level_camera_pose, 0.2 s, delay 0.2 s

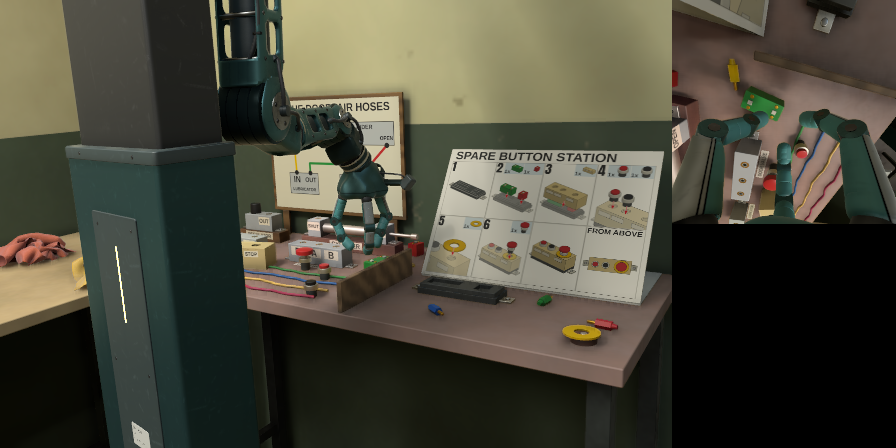R 39 300 1203, 0 100 0, -78 0 -62, 43, tips 0 -30 153, 26 15 152, -26 15 152. Base. Camera 366, -1 21 98, 100 6 0
R510575551500600500422500438043t500500500i500500500m500500500 B500500500

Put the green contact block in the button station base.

R514575553500600500408500460055t500494500i506503500m494503500
